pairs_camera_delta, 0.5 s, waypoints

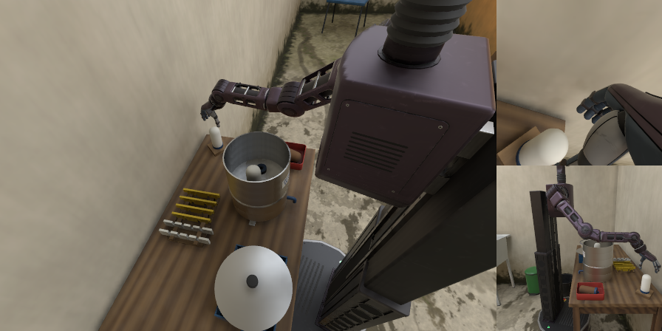R -158 -190 1004, 8 63 77, -77 -45 45, 66, tips 13 0 104, 18 79 105, 3 79 105, -10 79 102, -23 80 90. Base. Camera 810, -8 -63 -77

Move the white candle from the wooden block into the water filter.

position x=+6 y=+35 z=+39 grip=-16 thumb thumb_x=+0 thumb_y=+6 thumb_z=+1 index index_x=+0 index_y=-6 index_z=+1 middle middle_x=+0 middle_y=-6 middle_z=+1 ring ring_x=+0 ring_y=-5 ring_z=+0 little little_x=+0 little_y=-4 little_z=+2
